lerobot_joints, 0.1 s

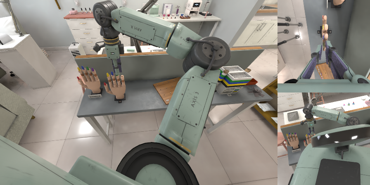R joints 16 113 -76 98 -65 100 -28, 603 292 237, 0 0 -100, 91 42 0, 10. Torso joints 620. Base. Camera 229 28 566, 62 23 -75, 35 -93 0
{"j1.pos": 15.9, "j2.pos": 112.8, "j3.pos": -75.8, "j4.pos": 97.5, "j5.pos": -65.0, "j6.pos": 99.9, "j7.pos": -28.3, "grip.pos": 8, "t1.pos": 619.6, "forward.pos": 0.0, "left.pos": 0.0, "turn_left.pos": 0.0}

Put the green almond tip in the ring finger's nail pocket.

{"j1.pos": 15.8, "j2.pos": 113.6, "j3.pos": -75.1, "j4.pos": 96.4, "j5.pos": -64.3, "j6.pos": 100.8, "j7.pos": -28.7, "grip.pos": 8, "t1.pos": 619.7, "forward.pos": 0.0, "left.pos": -0.1, "turn_left.pos": 0.0}
